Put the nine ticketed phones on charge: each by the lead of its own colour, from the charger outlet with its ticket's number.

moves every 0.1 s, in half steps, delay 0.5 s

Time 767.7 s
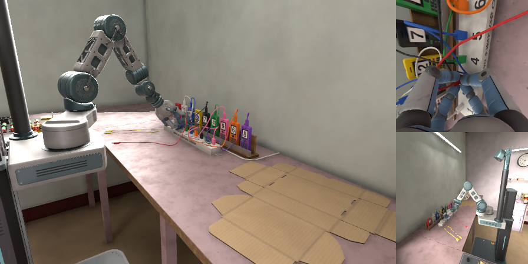C517 R473586572556575534417549528007t500481654i508500652m500508652r481500656e409475526

Rt500514494i486500491m500486491r524500486
R502504501504498501500
R502508501507494504500
R502510499
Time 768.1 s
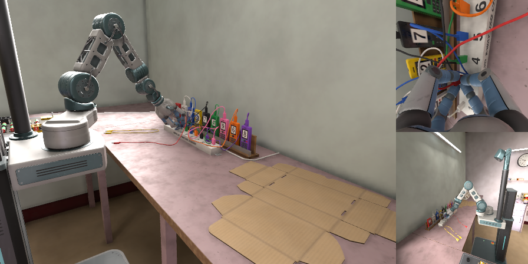C517 R473585572556576534417548528008t500481654i509500652m500508652r481500656e409474524

R500510500504498501500
R498512501
R498512499t500517491i482500488m500483488r527500484
R500512500t500521489i477500484m500478484r532500479
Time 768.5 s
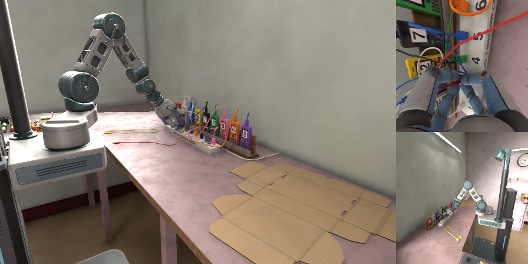C517 R473585572555576536416547528010t500480656i509500653m500509652r480500656e409474524

R498512499t500524486i473500479m500473479r537500474
Rt500527483i469500474m500469474r541500469
Rt500530480i466500469m500466469r544500463
R498510499t500533477i462500464m500463464r548500458
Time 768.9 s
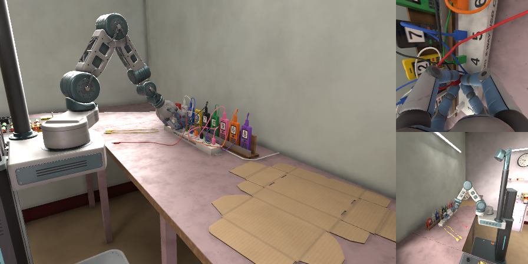C517 R473586572554575539416546528010t500480656i509500653m500509652r480500656e412474524

R498504499
R498496499i463500464
R496494501t500532478
Rt500530479i465500467m500466467r545500461
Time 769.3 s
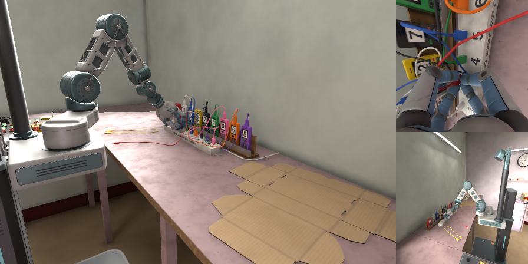C517 R473586572554574539416546528008t500481655i509500652m500508652r481500656e412474524

R498498501t500526484i470500475m500471475r540500469
Rt500521488i476500482m500477482r534500477
Rt500516492i483500488m500484489r527500484
Rt500514494i485500491m500486491r524500486
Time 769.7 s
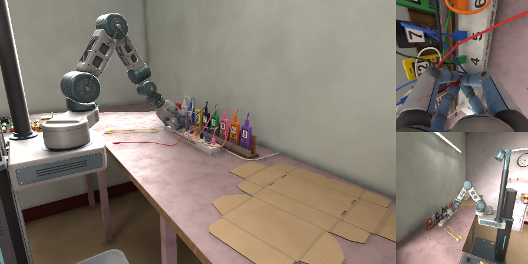C517 R473586572553575539415546528007t500481655i508500652m500508652r481500656e412474524

hold
R501502498501504502500
R501504498503506503500
R502508501
R502512501
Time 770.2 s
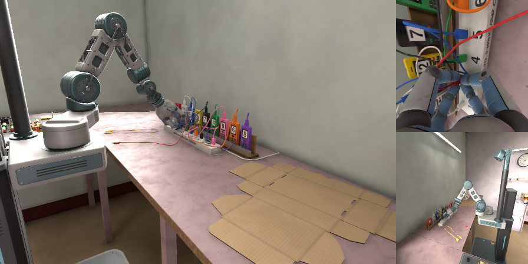C517 R472585572553575539415546528008t500481655i509500652m500508652r480500656e411474523

R500512500
R498514499t500519489i479500485m500480485r530500481
Rt500523487i474500481m500475481r535500476
R499512498499500502500t500526484i470500476m500471476r539500471
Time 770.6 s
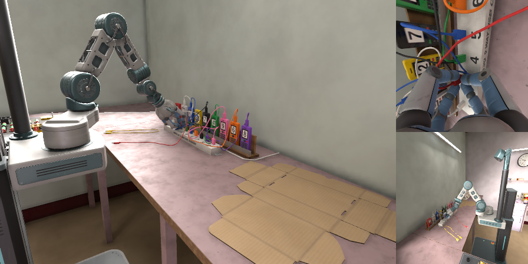C517 R472586572553576538415544530010t500480656i510500653m500509652r480500656e411474523

Rt500529482i467500471m500467472r543500466
Rt500532478i464500465m500464466r547500460
Rt500533477i462500463m500463464r548500457
R497516497
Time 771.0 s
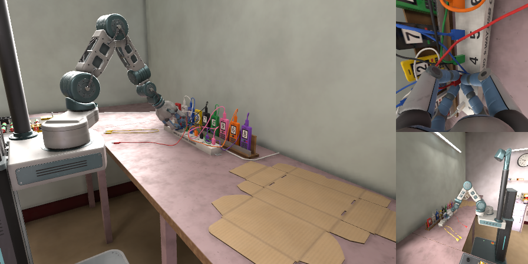C517 R473587572554575539416544531009t500480656i509500653m500509652r480500656e412475524

R495522496
R496522499
R498520499
R500518500
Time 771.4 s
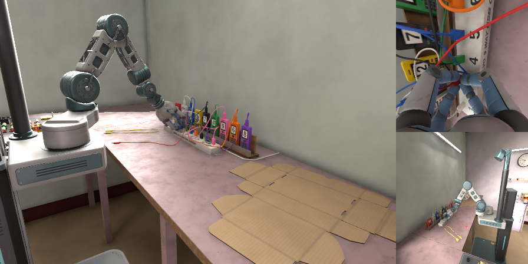C517 R473587572554575539416544531007t500481655i509500652m500508652r480500656e412475524

hold
R498520499
R497520497
hold
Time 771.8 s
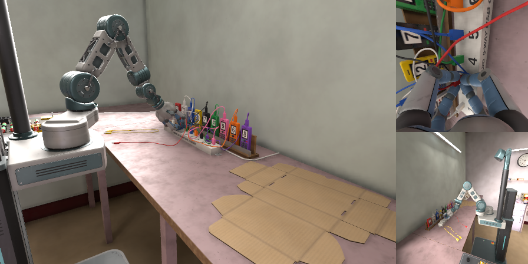C517 R473588572554574540416545531007t500481655i509500652m500507652r481500656e413475525

hold
hold
R496522499
hold
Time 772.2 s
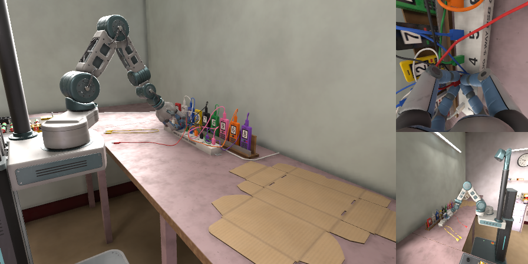C517 R473588572555574540416545532007t500481655i509500652m500507652r481500656e413475525

R498522499
hold
R498518499
R496518499
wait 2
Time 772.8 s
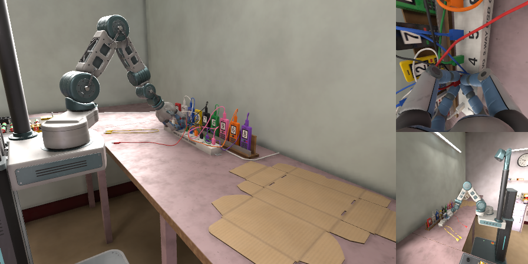C517 R473588572555574540416545532007t500481655i509500652m500507652r481500656e413476525

R497522497
R497524497
hold
R496524499
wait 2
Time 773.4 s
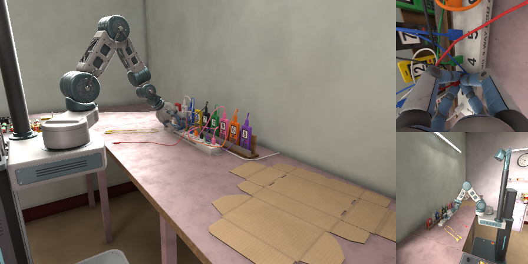C517 R473588572554574539416545531007t500481655i508500652m500507652r481500656e413476526

R496516499
R498506499
R498498499
R498492499
R498490499
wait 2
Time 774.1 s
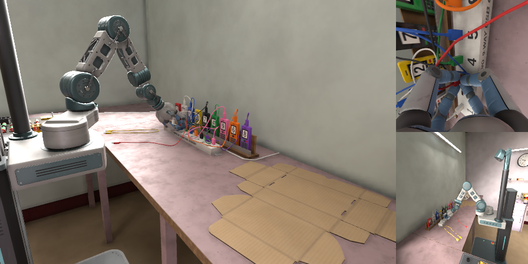C517 R473589572554574539416545531007t500481655i508500652m500507652r481500656e413476526

R498496499t500532478i463500465m500464465r547500458
R498500499t500524485i473500477m500473477r538500471
R496502499t500508496i496500496m500497496r516500491
R496500499t500495502i515500505m500515505r497500501
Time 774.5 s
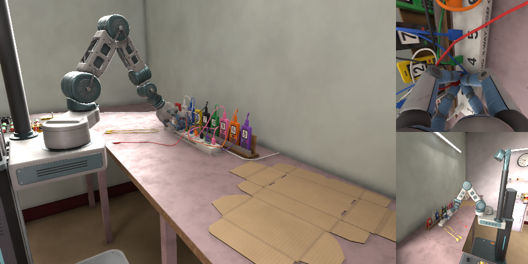C517 R473588572553576538415544531007t500481655i508500652m500507652r481500656e413475525

R495494496t500493503i518500506m500517506r494500502
R493488496i520500506m500515505r494500501
R489480495t500496502i519500506m500513505r495500501
R483470493t500497501i516500504m500510503r498500500
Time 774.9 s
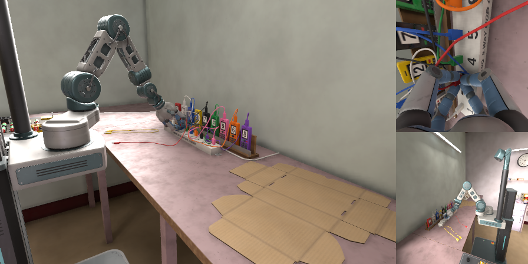C517 R473588572553576538415544531007t500481655i509500652m500508652r480500656e413475525

R471458491498500499500t500499500i512500503m500504501
R459452490496500499500t500501500i500500501m500500499r501500500
R445454494493502502500t500502499i494500499m500498499
R435458499492504506500i492500499
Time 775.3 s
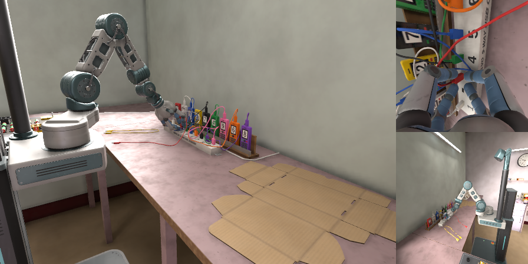C517 R471586572553575539416544531028t500474658i521500656m500521656r475500658e412474524

R426466509488508513500i494500498
R421474518485512523500i497500499
R417480525483514528500
R417482527482514532500e470502510
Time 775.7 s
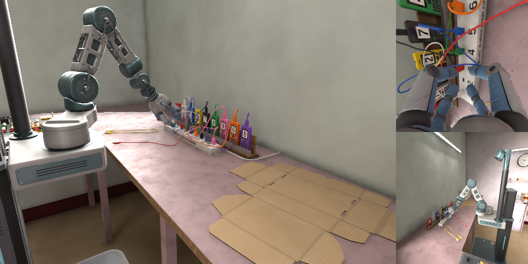C517 R464577570553576537416545530034t500473658i533500659m500527658r474500658e403469518

R418482530482514532500
R418484530484514533500
R420486530486514533500
R420488528485514535500
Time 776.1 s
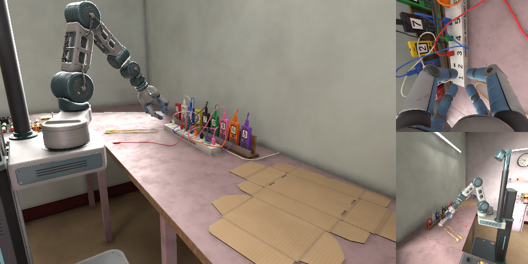C517 R448571572546585527413537532032t500475657i526500658m500526657r474500658e389466513

R420496530485512535500
R422508531487512536500
R422520529489514536500
R423530527489514536500
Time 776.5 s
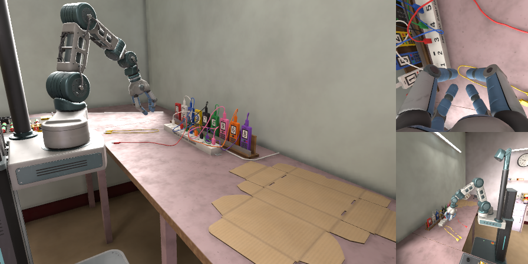C517 R430567577527595512410521538032t500475657i526500658m500526657r474500658e385466515

R423536527491514537500
R424540529493514538500
R425540527493514538500
R425540527493514538500
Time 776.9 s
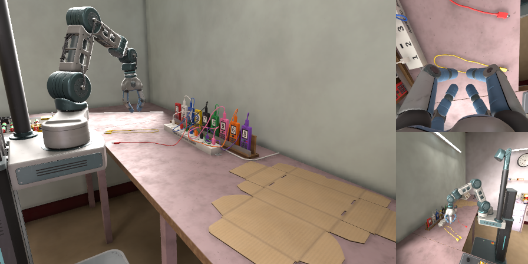C517 R413567583504600501411503545032t500475657i526500658m500526657r474500658e386468522

R427538526495514536500
R432536523498514535500
R451528517498510527500
R467518511499506518500
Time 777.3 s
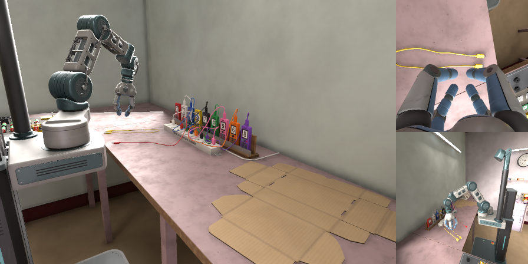C517 R396575588479598495418485555032t500475657i526500658m500526657r474500658e392474531

R484508506501504511500
hold
hold
hold
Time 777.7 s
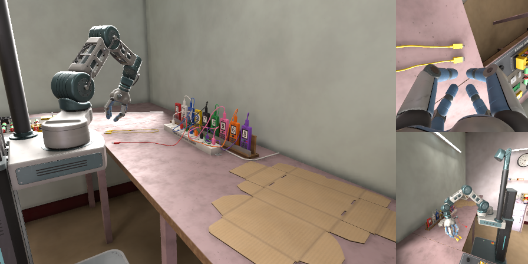C517 R380582593456590494429469563032t500475657i526500658m500526657r474500658e398483541

R501504496500500506500
R503508489498500512500
R508514480497498522500
R509520471497496530500
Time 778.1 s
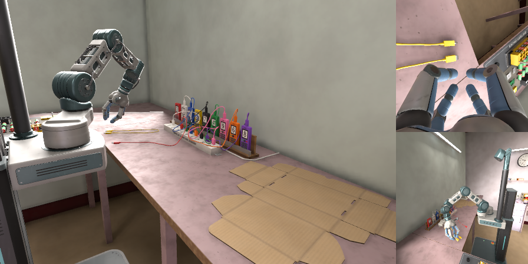C517 R377583594451587495432465564032t500475657i526500658m500526657r474500658e400486543

R510522467496496534500
R508522467496498534500
R506522475496498526500
R505522485499498516500
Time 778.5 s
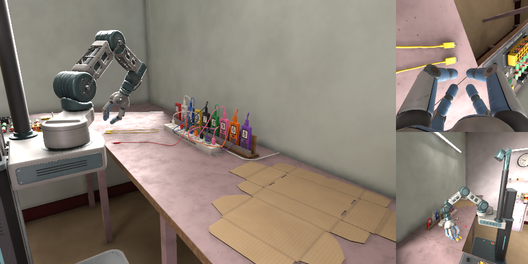C517 R377584593445584494434461565032t500475657i526500658m500526657r474500658e403488544

R500522494500500508500
R501520498
R502514501
R502508501
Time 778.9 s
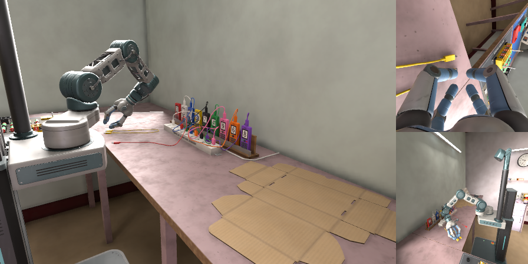C517 R378589586428568491443449564032t500475657i526500658m500526657r474500658e416497547

hold
R500506500t500498501
Rr497500501
Rt500497501
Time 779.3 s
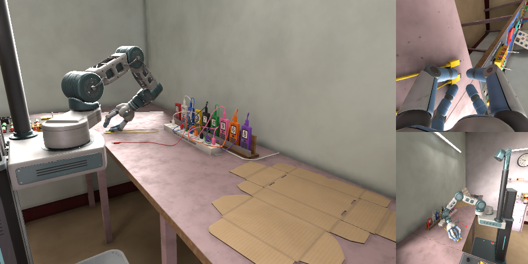C517 R379593585424564491446446564031t500475657i526500658m500526657r475500657e421503549

Ri495500500m500496500r498500501
Rt500498501
Ri495500500m500496500
Ri495500500m500496500
Rt500499500i498500499m500499499r500500501
Rt500501500i496500498m500497498r503500499
hold
Rt500501500i497500499m500497499r503500499
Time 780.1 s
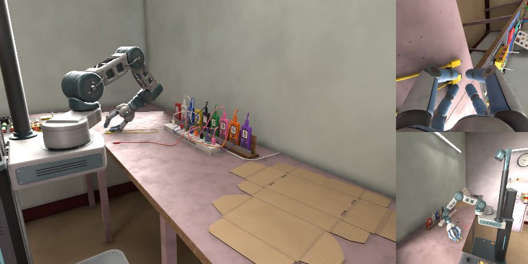C517 R379593585424564491446446564028t500476657i523500658m500523657r477500657e421503549

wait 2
R498498499
R498492499
R499484496
R502480488t500502500e493486489
R504484474500498500500
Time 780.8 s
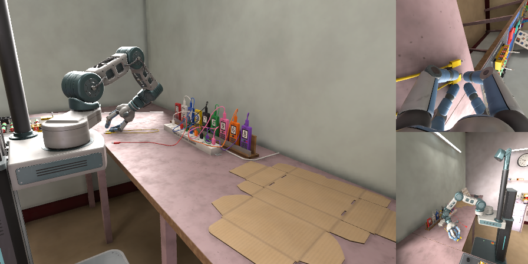C517 R379593585424564491446446564021t500478656i516500656m500518655r478500657e421504549

R503492461
R507500462i499500500m500499500r503500499
R505506468
R501512482
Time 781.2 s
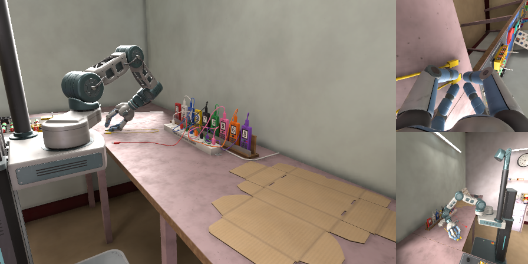C517 R379591584424564491446446565021t500477657i516500656m500517655r478500657e421502548

R500516492
R501514498
R500512500
hold
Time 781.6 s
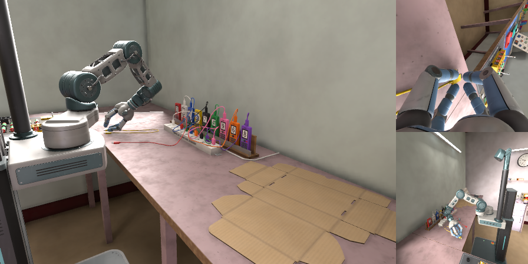C517 R380590577424564490446446564021t500477657i516500656m500517655r478500657e420498544

hold
hold
Rt500508496i491500495m500491496r512500495
R500500500t500518491i477500486m500477487r526500486
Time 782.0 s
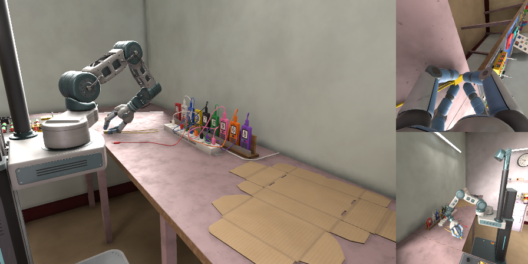C517 R380593575424564490446446564020t500478657i515500656m500517655r478500657e420498544

R500490500501500496500t500527482i465500472m500465473r539500472
R500478500500500492500t500524486i474500480m500474480r535500477
R502462499503498484500t500518491i482500488m500482488r527499484
R510452501503496478500t500513494i487500492m500487492r522499488
R526454504505494470500
R540464506506492466500t500518491i482500488m500482488r527499484
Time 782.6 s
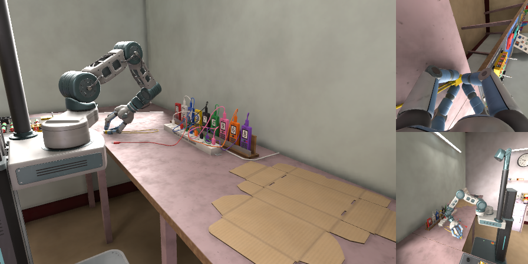C517 R380593575424564490446446564013t500479656i509500653m500511653r480500656e421498544

R550470507507490464500t500521488i478500484m500477484r531499480
R556474509507488462500t500524486i474500480m500474480r535499476
R558476509508486461500t500526483i471500475m500470475r539499471
R558478509508488461500t500529481i468500471m500467471r542499466
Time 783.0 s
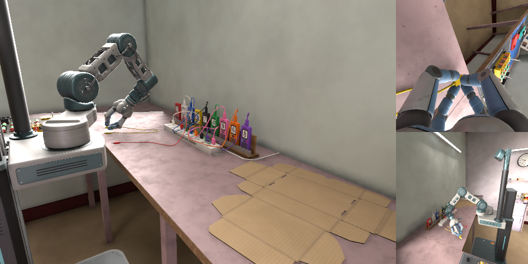C517 R381586576432572490439451563011t500480656i508500652m500510653r480500656e414489540

R557478507510488461500e448476472
R558478507510488461500t500528482i469500472e447480474
R558480507512488462500
R560484508512488462500
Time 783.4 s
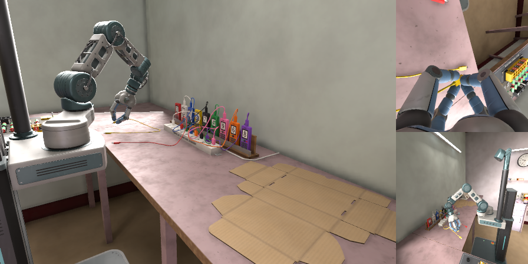C517 R392580577453588491425466556010t500480656i507500652m500510653r481500656e404479533

R561492506513488462500
R561500506513488462500
R563508506514488460500
R563512506516488461500
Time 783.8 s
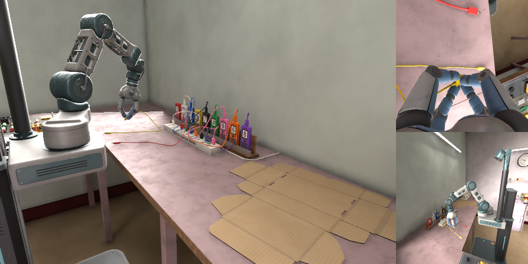C517 R405575579479598494413484547010t500480655i507500652m500509652r481500656e394473527

R563512506515488463500
R565512505517488463500
R565514507517488463500
R563514506519488464500
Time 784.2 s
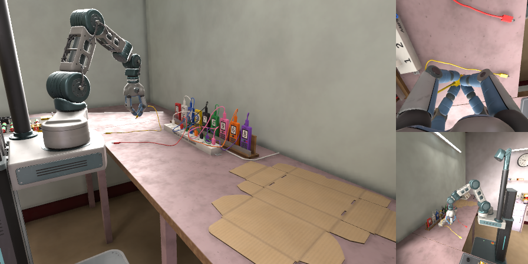C517 R418573580505600503408504539010t500480655i507500652m500509652r481500656e388470523

R561514506519488466500
R559514505518488468500
R544512505516492476500
R530508505511494484500
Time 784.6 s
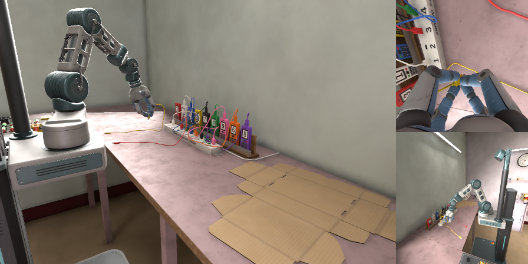C517 R432576582530594516409524533010t500480655i507500652m500509652r481500656e386469522

R514504502t500526484i471500476m500470475r540499470
R506502500t500521488i477500482m500476482r533499477
R500500500501500498500t500519489i480500484m500478484r531499479
R500500500r531499479
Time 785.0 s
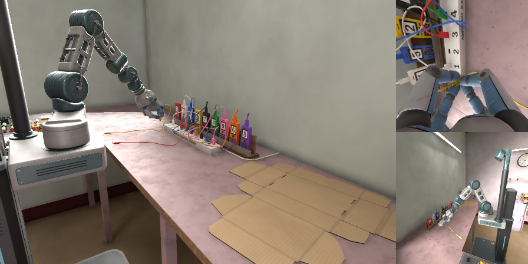C517 R446578584549581531414541529010t500480655i507500652m500509652r481500656e388471524

Rr531499479
R502502499t500515493i486500491m500484490r525499486
R509504498i487500492m500485491r523499487
R518506497502502501500i486500491m500485490r524499486
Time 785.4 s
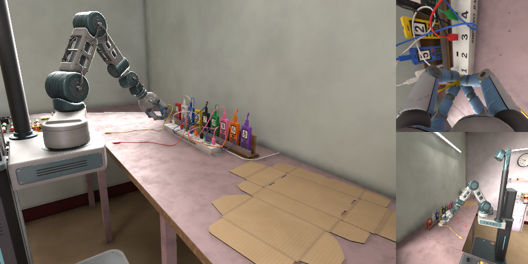C517 R450579584554576536416546529010t500480655i507500652m500510652r481500656e390472526

R535510496r524499486
R548512494500504500500r524499486
R554514493
R552516493501502502500
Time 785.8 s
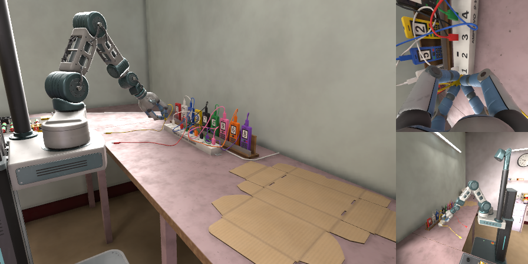C517 R450579584554576536416546529011t500480655i507500652m500510653r481500656e390472526

R543516494502502501500
R533516495
R515514500r524499486
R504514499r524499486e503512505
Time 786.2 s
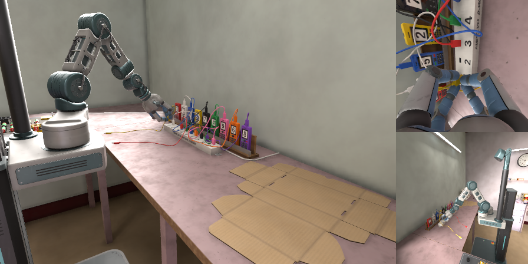C517 R457581583555576535417546531012t500480656i508500652m500510653r481500656e395473527

R501514498r524499486
R498514499r524499486
R500514500t500517491i483500488m500482488r527499484
R500514500499502502500t500521488i478500484m500477483r532499479
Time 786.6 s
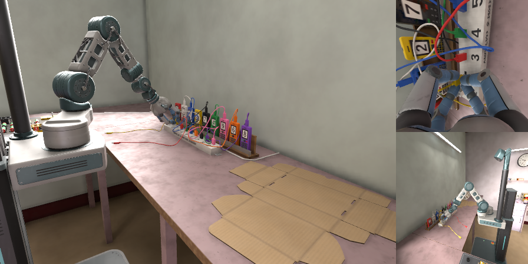C517 R466584582555576535417546532012t500480656i508500652m500510653r481500656e403476529

Rt500524486i474500479m500473479r536499474
Rt500527483i470500474m500469474r540499469
Rt500530480i466500469m500465469r544499463
Rt500533477i463500464m500462464r547499458
